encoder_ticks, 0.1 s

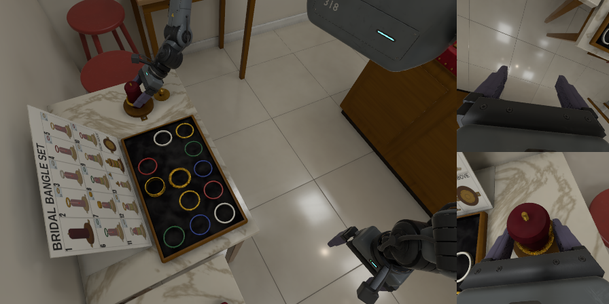R joints 25 75 -89 94 25 -31 -86, 420 -532 60, 72 -24 -65, -32 -95 0, 75. L joints 85 68 -100 122 -75 -10 -45, 376 326 228, 3 -3 -100, -12 -99 3, 94. Torso joints 633. Base. Camera 643 169 829, -37 -33 -87, -73 68 5
2329,2907,1038,3121,2337,1695,1068,75,3012,2826,908,3431,1190,1939,1535,94,633,0,0,2048

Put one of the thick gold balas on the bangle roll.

2319,2870,1033,3071,2349,1707,1071,70,3012,2826,908,3431,1190,1939,1535,94,633,0,0,2048
